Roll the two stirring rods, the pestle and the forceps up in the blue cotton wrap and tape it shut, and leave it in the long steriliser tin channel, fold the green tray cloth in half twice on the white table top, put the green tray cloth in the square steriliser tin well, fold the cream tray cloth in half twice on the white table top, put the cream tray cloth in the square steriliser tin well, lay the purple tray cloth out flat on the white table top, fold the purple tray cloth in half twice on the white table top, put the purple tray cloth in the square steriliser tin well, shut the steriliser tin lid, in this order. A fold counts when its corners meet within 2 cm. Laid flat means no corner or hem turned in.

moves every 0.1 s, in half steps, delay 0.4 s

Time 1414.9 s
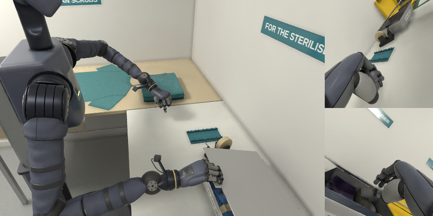C534 R542651374579559513559420510008t515535624i521558625m504558625r487559622l472561609e414652341 L500670503529593476429538560000t522456580i518452625m506456574r490460566l478461560e406600561

hold
Rt500502499
hold
hold
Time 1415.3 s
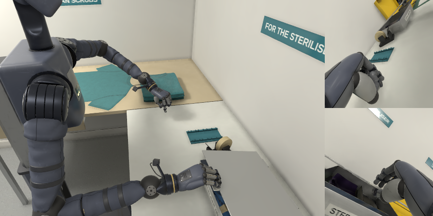C534 R541655373580558513558419510008t515536625i521558625m504558625r487559622l472561609e412653344 L500670503529593476429538560000t522456580i518452625m506456574r490460566l478461560e406600561

R500502500
R498504500500500498500
R496510500
R496516500500500498500
R496520498502500498500
R496522498502500498500
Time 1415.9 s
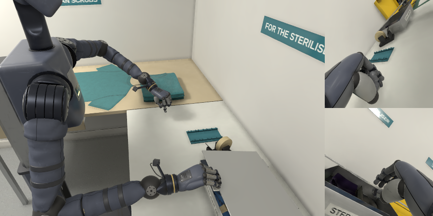C534 R541655373580558513558419510008t515535624i521558625m504558625r487559622l472561609e412653344 L500670503529593476429538560000t522456580i518452625m506456574r490460566l478461560e406600561

R496524498500500496500
R496526498500500496500
R496526500502500496500t499502500
R496524500
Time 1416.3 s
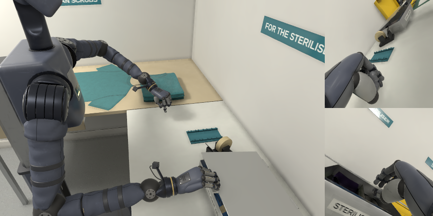C534 R540658373581557514556418510008t515535624i521558625m504558625r487559622l472561609e410654347 L500670503529593476429538560000t522456580i518452625m506456574r490460566l478461560e406600561

R496520500500500498500
R498516500500500498500t500503499
R498512500
R498508498
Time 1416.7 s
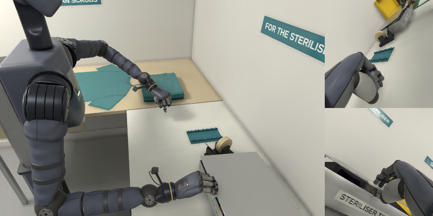C534 R540664373583554514553416509008t515535624i521558625m504559625r487559622l472561609e409656352 L500670503529593476429538560000t522456580i518452625m506456574r490460566l478461560e406600561

R498502498500500498500
R498500500t500503499m500499500
hold
hold
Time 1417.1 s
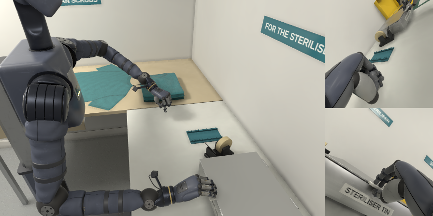C534 R539668373584553514552415509009t515535625i521559626m504559625r487559622l472561609e408656354 L500670503529593476429538560000t522456580i518452625m506456574r490460566l478461560e406600561

Ri500498499
hold
R498500498m500498499
hold
Rt501503499
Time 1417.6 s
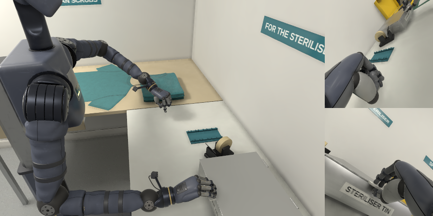C534 R539668373584552514551415509009t515535624i521559625m504559626r487559622l472561609e408657355 L500670503529593476429538560000t522456580i518452625m506456574r490460566l478461560e406600561

Ri499498500
hold
Rt500497499i499502499m501503499r500505500l500504500
Rt500487499i500512499m501509498r500509500l501510500
Rt500476499i500519499m501523499r501515500l499516501
Rt500471500i500528500m500526500r500520501l499524500
Rt500479501m499521501r500522500l500518500
Rr500514500l502510499
Ri501503500r500508499l501504499
Rl500503499
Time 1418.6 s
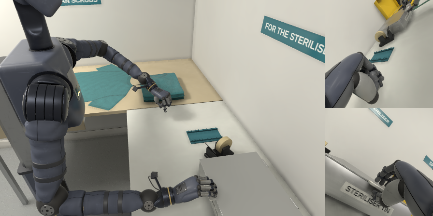C534 R539668373584552514552415509029t515525623i520569625m505569624r487568622l472571610e408657355 L500670503529593476429538560000t522456580i518452625m506456574r490460566l478461560e406600561

Rt500501500
Rt500501500
hold
hold
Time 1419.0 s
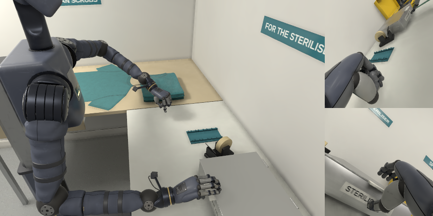C534 R539668373584552514552415509071t515504624i521590625m504589625r488588622l473589609e408657355 L500670503529593476429538560000t522456580i518452625m506456574r490460566l478461560e406600561

R498500500
R488500497
R475500495
R465500494
R459500492500500502500
R457496492500500504500
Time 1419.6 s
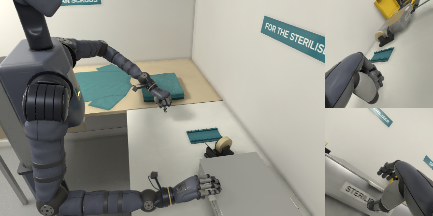C534 R538668373584552514552415509070t515504624i521589625m504589625r488590622l472592608e408657355 L500670503529593476429538560000t522456580i518452625m506456574r490460566l478461560e406600561

R459490492500500504500
R461486490499500506500
R463480490499500508500
R467476491499500510500
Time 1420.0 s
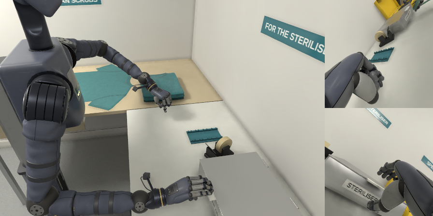C534 R530668371583553514553415509070t515504624i521589625m504589625r488590622l472592608e401655354 L500670503529593476429538560000t522456580i518452625m506456574r490460566l478461560e406600561

R469472491497500510500
R473468493497500510500
R477466492499500512500
R481470494499500510500
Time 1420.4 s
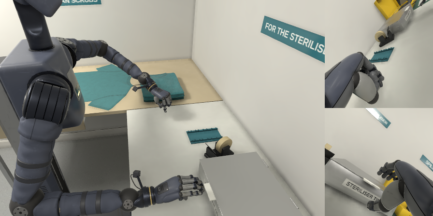C534 R522665369580558514557418510070t515504624i521589625m504590625r488590622l472592608e392651350 L500670503529593476429538560000t522456580i518452625m506456574r490460566l478461560e406600561

R485476495499500506500
R492486497498500504500
hold
hold
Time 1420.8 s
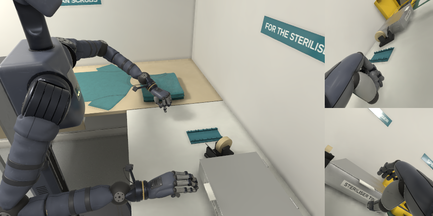C534 R516658368575565513564424511070t515504624i521589625m504590625r488590622l472592608e388645340 L500670503529593476429538560000t522456580i518452625m506456574r490460566l478461560e406600561

hold
hold
hold
Lt499500508i499491502m500500504r500500501
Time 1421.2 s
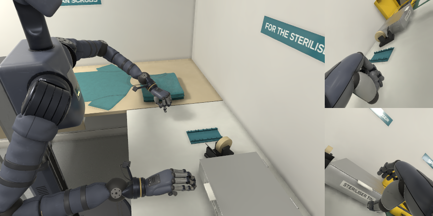C534 R514656367573567512566426511070t515504624i521589625m504590625r488590622l472592608e387642336 L500670503529593476429538560000t522456580i518452625m506456574r490460566l478461560e406600561

Lt497508529i499473504m499495522r500502513l500502505
Lt495532543i501456503m498472544r499493537l500500526
Lt495551534i503457499m498449544r498456553l497475546
Lt497546515i502468495m499449527r498439542l494445540
Lt498529500i503483496m500462508r499447518l494436516
Lt499512498m500481501r500470500l498460498
Lr500487498l500482493
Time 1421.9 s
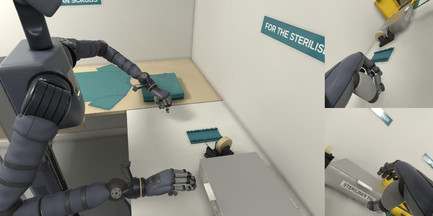C534 R514656367573567512566426511070t515504624i521589625m504590625r488590622l472592608e387642336 L500670503529593476429538560009t519463608i517427629m505452598r490462582l478464568e406600561

Lr500493499l500494497
hold
hold
hold
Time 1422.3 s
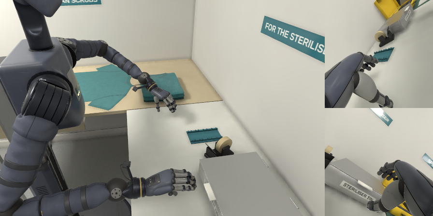C534 R514656367573567512566426511070t515504624i521589625m504590625r488590622l472592608e387642336 L500670503529593476429538560096t515511623i520394624m504396626r488400623l472401605e406600561

hold
hold
hold
hold
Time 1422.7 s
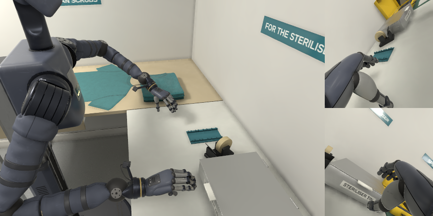C534 R514656367573567512566426511070t515504624i521589625m504590625r488590622l472592608e387642336 L500670503529593476429538560096t515512623i521394624m504393626r488393622l472396603e406600561

hold
hold
hold
hold
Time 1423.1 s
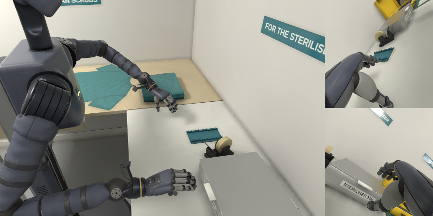C534 R514656367573567512566426511070t515504624i521589625m504590625r488590622l472592608e387642336 L500670503529593476429538560096t515512623i521394624m504393626r488393622l472396602e406600561

hold
hold
hold
hold
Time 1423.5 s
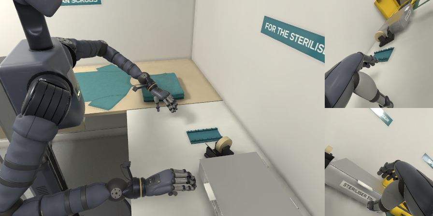C534 R514656367573567512566426511070t515504624i521589625m504590625r488590622l472592608e387642336 L500670503529593476429538560096t515512623i521394624m504393626r488393622l472396602e406600561

done
